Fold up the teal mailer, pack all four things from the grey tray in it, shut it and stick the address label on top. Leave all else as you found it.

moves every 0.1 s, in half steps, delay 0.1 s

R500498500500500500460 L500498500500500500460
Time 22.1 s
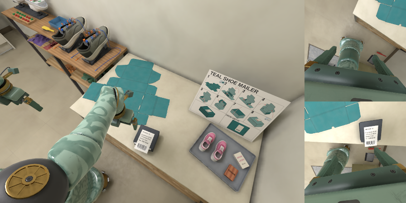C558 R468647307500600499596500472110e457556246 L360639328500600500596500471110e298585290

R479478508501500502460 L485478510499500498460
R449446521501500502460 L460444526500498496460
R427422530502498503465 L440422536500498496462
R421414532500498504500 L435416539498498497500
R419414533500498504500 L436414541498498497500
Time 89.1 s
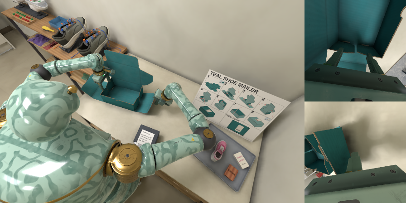C558 R507699363460591514585542470000e553639289 L423689396501600501462501407071e352640379

R465496513
R476474511500500500520
R478460510
R471456511498500501540
R460456516498500501528 L498522501
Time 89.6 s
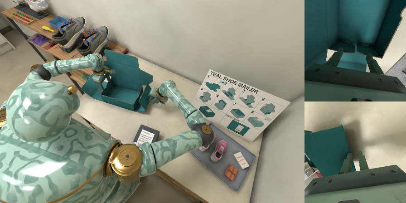C558 R499693365460591514585542469044e551638294 L423689396501600501463502407071e352640379

R451458519500500500525
R443464522500500500500
R437472524500500500503
R433482526
R433494526500500500494
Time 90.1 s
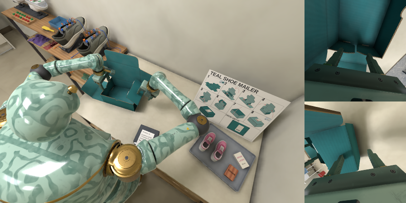C558 R486685370461591514586542469072e548635302 L423689396501600501463502407071e352640379

R436512526496500493500
R443524522493500485500
R464520514497500488500
hold
R501502502500500500500
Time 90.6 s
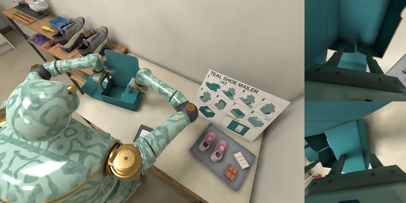C558 R473688375468594512588534468066e539634315 L423689396501600501463502407071e352640379

hold
hold
R500524504495500484500
R502548506488500470489
R506558506485500462500
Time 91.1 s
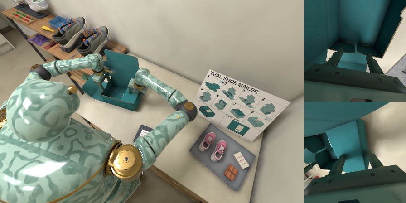C558 R474690375474596509591528468065e538634317 L423689396501600501463502407071e352640379

R512558500486500464485
R517556496491500470500
R516558495494500480490
R526546493496500490483
R532536491498500497481
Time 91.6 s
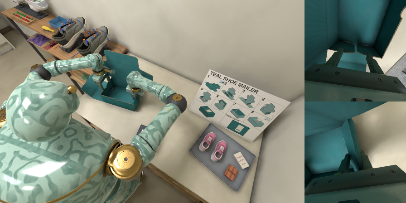C558 R477703374499600501594501466027e528634326 L423689396501600501463501407071e352640379

R527524494
R515516498
R511520498
R509530499
R507532500
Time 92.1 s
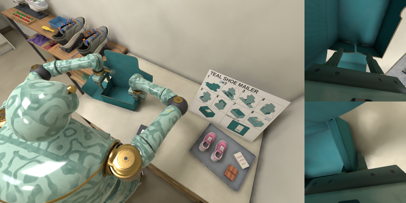C558 R480708373499600500594501466016e530636325 L423689396502600501462501407071e352640379

R506530501
hold
R507526500
hold
hold
R506528501
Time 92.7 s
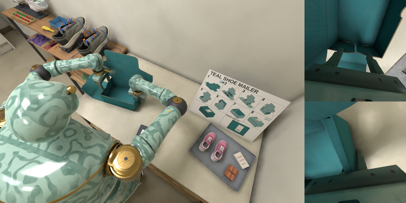C558 R480709373499600500594501466015e529637325 L423689396501600501462501407071e352640379

R504532502
R504532502
L497516502497498502460
L487484506496490500460
L473454510493478500460
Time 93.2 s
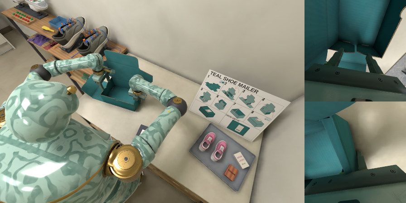C558 R479709373499600500594501467015e529638325 L423689396501600500463501407051e352640379

L456452516488460496465
L440480521482444495500
L433506526480436491500
L432512527480434491500
L432514527480436491500
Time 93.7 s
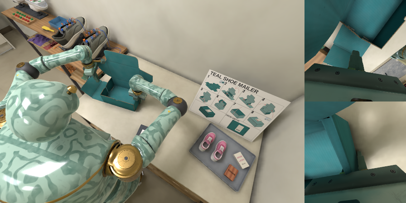C558 R479709373498600500594502467015e529638325 L409682400509599490506489401000e340634377

L435514527480436494500
L435516527480434494500
L435516527481434493500
L433514529481436493500
L434514530481436493500
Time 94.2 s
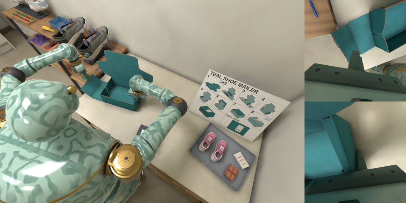C558 R479709373498600500594502467015e529638324 L391685407525595482558471424000e325635370

L436520529481436493500
L442530528483438492500
L470558517487454494500
L499582506492474498500
L521588496497490499500
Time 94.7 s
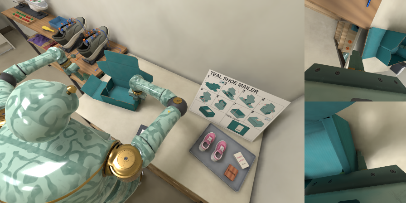C558 R479709373498600500594502467015e529638324 L378695412539591485584458465000e314637363

L526574493
L520544494500500500500
L511520498
hold
hold
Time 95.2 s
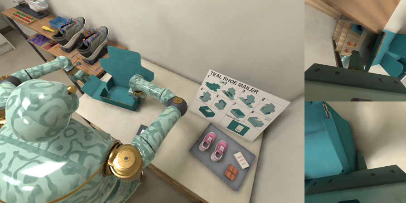C558 R479709373498600500594502467015e529638325 L382707410540591485585457468000e317644363

L502502503
hold
hold
hold
L503504505
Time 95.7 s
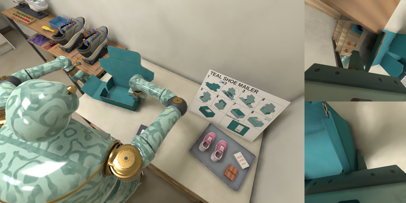C558 R479709373498600500594501467014e529638325 L382707411540591485585458468000e317644363

hold
hold
hold
hold
hold
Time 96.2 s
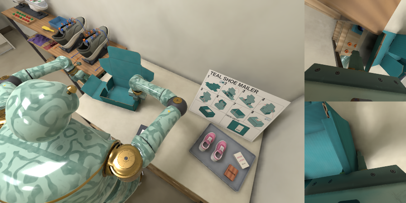C558 R479709373499600500594501467014e529638325 L382708411540591485585458468000e317644363

hold
hold
hold
hold
hold
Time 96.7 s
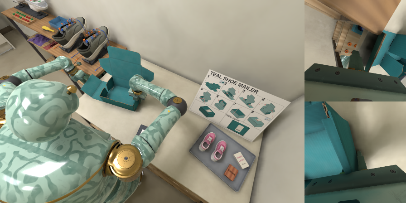C558 R479709373499600500594501467014e529638325 L382708411540591485585458468000e317644363

L502502503
hold
hold
hold
hold
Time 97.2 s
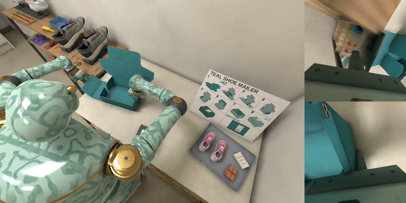C558 R479709373499600500594501467014e529638325 L382708411540591485585458468000e317644363

hold
hold
hold
hold
hold
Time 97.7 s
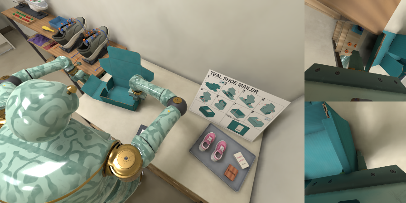C558 R479709373499600500594501467014e529638325 L382708411540591485585458468000e317644363

R506534501
R503536501
hold
hold
hold
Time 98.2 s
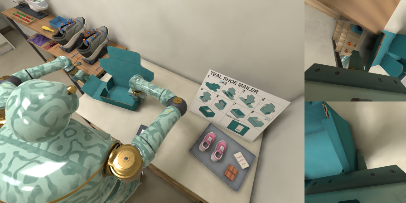C558 R479709373498600500594501467014e529638325 L383707411540591485585458468000e317644363

hold
hold
hold
hold
hold
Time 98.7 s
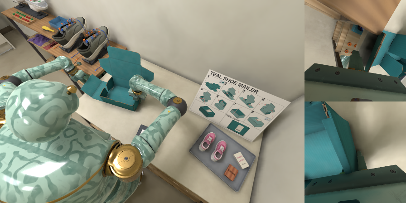C558 R479709373498600500594502467014e529638325 L382707411540591485585458468000e317644363

hold
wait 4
R503538501
R503540501
hold
hold
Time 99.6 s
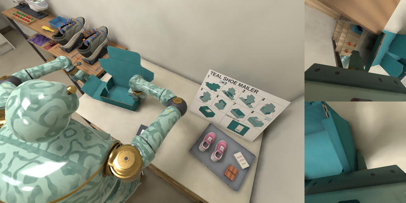C558 R479709373498600500594502466014e529638325 L382707411540591485585458468000e317644363

hold
hold
hold
hold
hold
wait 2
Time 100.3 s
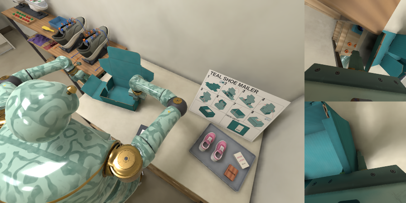C558 R479709373498600500594502466014e529638325 L382707411540591485585458468000e317644363

hold
hold
R504542500
R503544501
hold
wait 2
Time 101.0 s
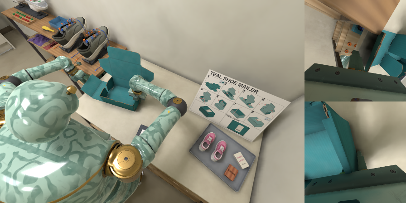C558 R479709373498600501594502466014e529638325 L382707411540591485585458468000e317644363

R504544500
hold
hold
hold
hold
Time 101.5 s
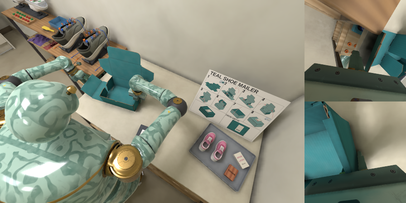C558 R479709373498600501594502466015e529638325 L382707411540591485585458468000e317644363

R502504503500500500500
hold
hold
hold
hold
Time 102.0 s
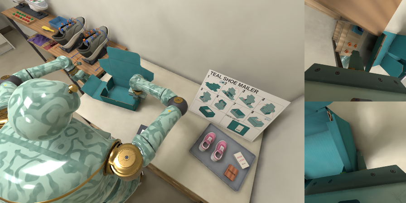C558 R479709374498600501594502467014e530638325 L382708411540591485585458468000e317644363

R499504498500500500517
R499500498
hold
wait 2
R498496501
R498490501
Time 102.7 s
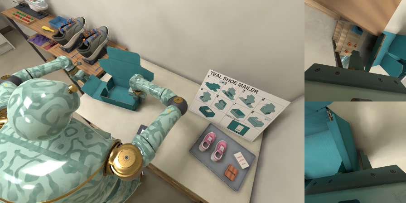C558 R479709374498600501594502466031e529637325 L383708411540591485585458468000e317644363

R498490501
hold
hold
R499500498
hold
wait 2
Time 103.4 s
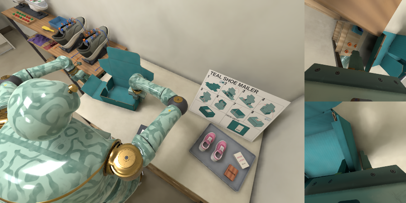C558 R479707374498600501594502466031e529636325 L383708411540591485585458468000e317644363

hold
hold
R501500497
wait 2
R499498498
hold
R499502498500500500483
R499512498499500498500
R498520497498498497484 L503500498
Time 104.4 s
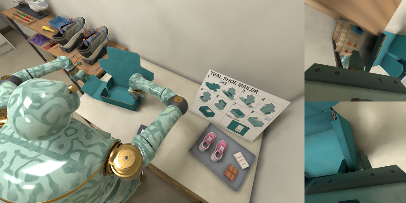C558 R479707374498600501594502466023e530636325 L383708411540591485585458468000e317644363

R498516497498498497500 L521500492
L538500485
L549500483
R498514497500500500497 L550498482500498500500
R498514497500500500497 L550498482
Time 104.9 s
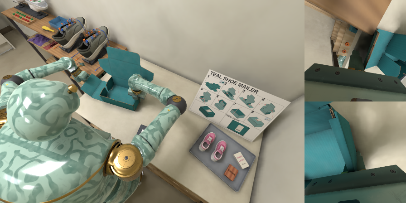C558 R479708374500600500594500467010e528637326 L389708409540591485585458468000e319645365

R498512497499500503497 L546496483
R498512497499500503497 L537482488
L529464489
L529454489
R496512498 L532450487499500498526
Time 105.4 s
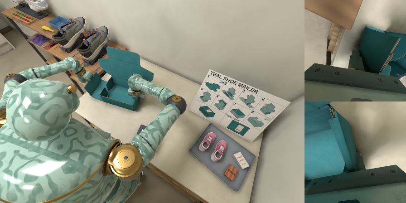C558 R479708374501600500594499467009e528637326 L398703406539591486586459469000e322643367

R496512498499498503497 L538444485
L548442482498502497540
L560448479499502498535
R494512499499500503497 L571456474500500500520
R496512498499500503497 L577466472500500500500
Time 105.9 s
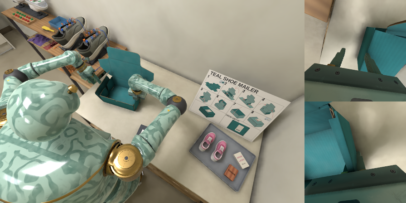C558 R479708374501600500594499467009e529637325 L408689402540591485585458469059e326638370

R496512498499500503497 L581478470501500502495
R496512498500500500497 L579502471503500508500
R496512498500500500497 L574522474506500517500
L547540484510502527500
L517552494513502535489
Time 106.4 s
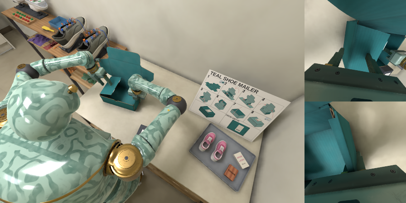C558 R479708374501600500594499467009e528637326 L428687395534593488588464468066e341636377

R494512499499500503497 L496556500512500537500
L494564499510500534484
L489562505510502527500
L488566503505502516490
L478552507503500508490
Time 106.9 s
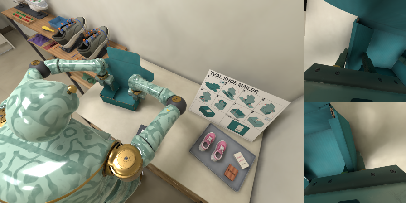C558 R479709374501600500594499467009e528637326 L427700395501600500594499466037e356636380

L474536507498500501490
L477520508499500498481
L485512507
L493506504500500500497
L495506503
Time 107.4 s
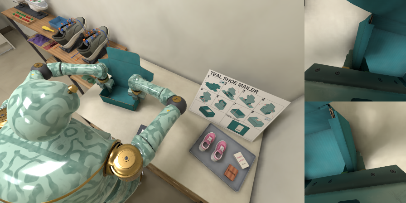C558 R479709374501600500594500467009e528637326 L424706396501600500594499466016e354638380

L495516503
R499512498501498502497 L495526503
R499512498501498502497 L497528502
L497530499
L497530499
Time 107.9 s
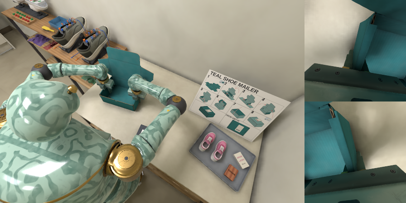C558 R479709374501600500594500467009e528637326 L424708396500600501594500466014e355639380

hold
hold
R496502498501500502521 L498530501
R498496497 L498534501
R502502503500500500500 L501502502
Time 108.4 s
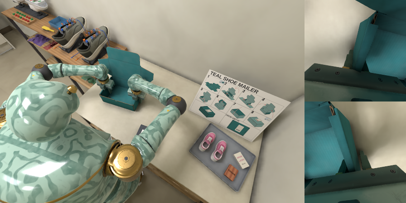C558 R478708373500600500594500467030e528637326 L424709396500600500594500466014e355640380

R503504508
hold
hold
hold
R500506500500500500484
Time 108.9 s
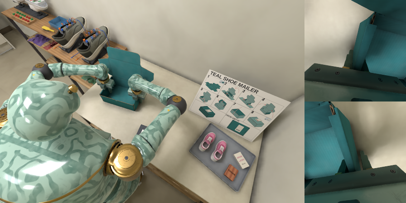C558 R479709374500600500594500467030e528637325 L424708397500600501594500466014e355639380

R500510500500500500477 L497506499
R500510500 L496502500
L496498500
L492498503
R498510501500500500497 L489500505
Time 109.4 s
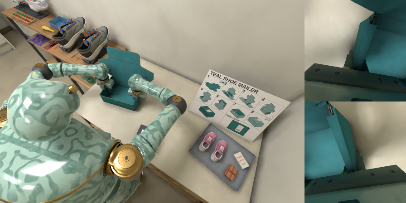C558 R479709374500600500594500467009e528637325 L424707397500600500594500466013e355639380

R498510501500500500497 L490502504
R498510501500500500497
R500510500500500500497
R500500500500500500497 L500500500
R500500500500500500497
R500500500500500500497
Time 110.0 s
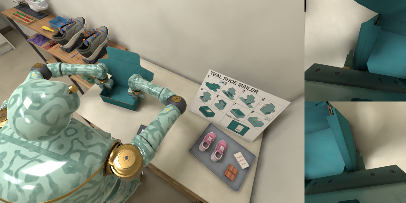C558 R479709374501600500594499467009e528637326 L423707397500600500594500466014e353639380

R500500500500500500497
R500500500500500500497
R500500500500500500497 L500504500
R500500500500500500497 L497512499
R500500500500500500497 L496520500
R500500500500500500497 L496524500
R500500500500500500497 L496526500
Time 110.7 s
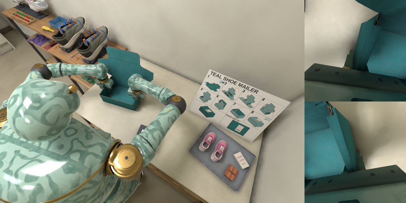C558 R479709374501600500594499467009e528637326 L423708397501600500594499466013e353640379

R500500500500500500497 L496524500
R500500500500500500497
hold
hold
R500500500
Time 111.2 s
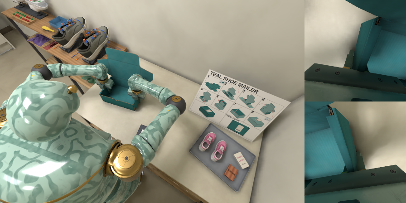C558 R479709374501600500594499467009e528637326 L423709397501600500594499465013e353640379

hold
hold
L497508499
L499494498500500500521
L503488498500500500500
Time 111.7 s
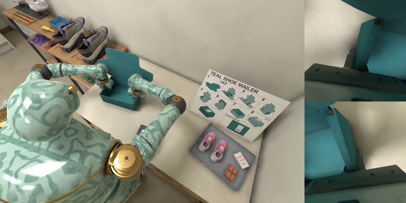C558 R479709374501600500594499467009e528637326 L423708397501600500594500465033e353639380

L503486498
L503490498
hold
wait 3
L499498498
L498498497
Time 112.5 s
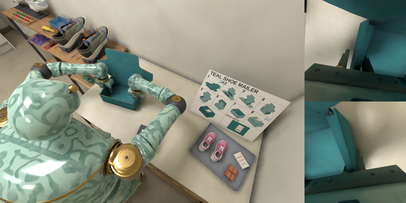C558 R479709374501600500594499467009e528637326 L423706397501600500594500465034e354638380

L497498495
L498498497
hold
hold
R499496498500500500521 L502446499
R499492498 L500392500
